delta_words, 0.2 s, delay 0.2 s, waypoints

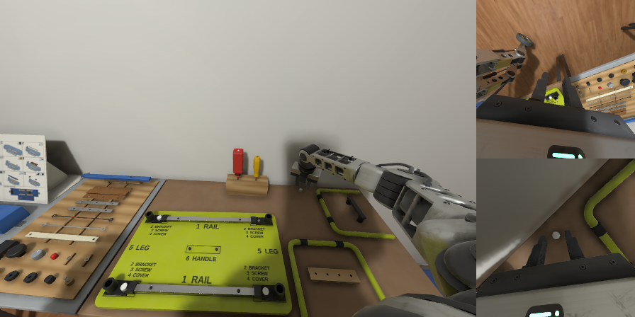R 304 520 556, 15 97 21, 83 0 -56, 36. L -464 297 -44, 1 100 1, -74 0 67, 29. Base. Head -25 34. Camera 560, 0 55 83, 100 0 0

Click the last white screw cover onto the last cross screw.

R left 1 down 22 near 1 tipaway 0 L right 0 tipnear 1 B500500500
